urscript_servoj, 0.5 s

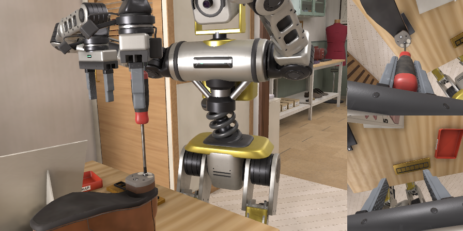R joints 127 63 -103 123 -65 98 -101, 330 -240 333, 0 0 -100, -31 -95 0, 66. L joints 126 -5 -127 50 -38 88 156, 519 -4 363, 1 0 -100, -91 -41 -1, 29. Torso joints 430. Base. Camera 1068 325 470, -88 -42 -21, -42 91 -4
servoj([2.2251, 1.0975, -1.7994, 2.1546, -1.1267, 1.7075, -1.7670]) # right
rq_move(102) # right
servoj([2.1990, -0.0926, -2.2241, 0.8809, -0.6631, 1.5292, 2.7268]) # left
rq_move(188) # left
set_torso([0.430])
set_base([0.000, 0.000, 0.0000])

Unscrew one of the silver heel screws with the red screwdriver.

servoj([2.1893, -0.0839, -2.1858, 0.8708, -0.6969, 1.5501, 2.3285]) # left
rq_move(254) # left
